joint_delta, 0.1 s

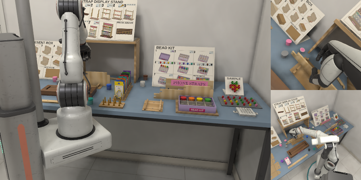R joints -63 13 103 -4 28 -10, 331 597 134, 2 6 -100, 43 90 6, 16, tips 24 40 155, 24 93 157, 9 61 105, -14 57 94, -30 55 85. Torso joints 401. Base. Camera -269 -929 543, 54 77 -34, 82 -57 1

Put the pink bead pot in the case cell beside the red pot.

R462551441509505489500t500500500i500500500m500500500r500500500l500500500 B500500500
